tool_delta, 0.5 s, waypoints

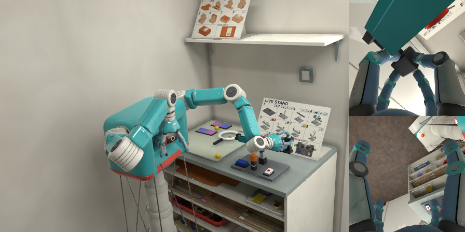R -78 603 1294, 0 100 0, 53 0 85, 126, tips 0 -73 123, 72 0 123, 0 72 123, -72 0 123. L 482 760 1580, 84 20 51, -52 1 85, 29, tips 0 19 122, 22 0 123, 0 -24 122, -23 0 123. Base. Camera 961, -4 34 94, 99 11 0

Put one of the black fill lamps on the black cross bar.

R500500500 L503500502500500500485t501490495i482500492m502517492r517500492 B500500500
